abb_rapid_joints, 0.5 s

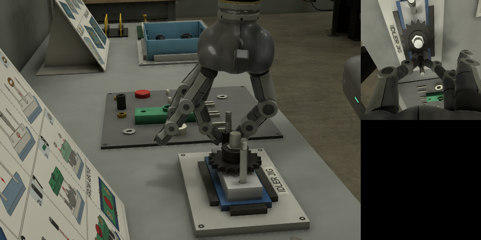R joints -22 9 18 126 -20 50 29, 392 254 934, 6 0 -100, 100 4 6, 12, tips 0 -18 175, 30 102 174, 0 17 178, -30 94 176. Torso joints 695. Camera 372 994 1231, 12 -93 -35, -99 -12 -2
MoveAbsJ [-22.1,8.8,17.7,126.2,-20.1,49.6,29.2], vmax, fine, tool0;
g_MoveTo 12.2;
Set_thumb [0.0,-18.3,174.9];
Set_index [30.3,101.8,174.1];
Set_middle [0.0,17.2,177.8];
Set_ring [-30.3,94.3,175.9];
Set_torso [695.4];

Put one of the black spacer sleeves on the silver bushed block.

MoveAbsJ [-21.1,6.9,17.5,125.7,-19.7,52.1,26.3], vmax, fine, tool0;
g_MoveTo 22.5;
Set_thumb [0.0,-24.3,175.2];
Set_index [30.3,101.7,173.7];
Set_middle [0.0,22.8,178.4];
Set_ring [-30.3,94.4,175.8];
